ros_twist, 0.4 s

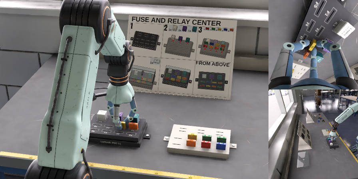R 483 72 54, 0 0 -100, 99 12 1, 19, tips 0 -21 146, 13 9 146, -13 9 145. Base. Camera -665 -417 844, 82 31 -47, 34 -94 -3

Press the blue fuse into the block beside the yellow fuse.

twist: {linear: {x: 0.002, y: -0.017, z: 0.050}, angular: {x: 0.00, y: 0.00, z: 0.00}}
gripper: {position: 0.026}
thumb: {thumb_x: 0.000, thumb_y: 0.006, thumb_z: -0.001}
index: {index_x: 0.002, index_y: 0.000, index_z: 0.000}
middle: {middle_x: -0.004, middle_y: 0.002, middle_z: 0.001}
cmd_vel: {linear: {x: 0.000, y: 0.000}, angular: {z: 0.000}}
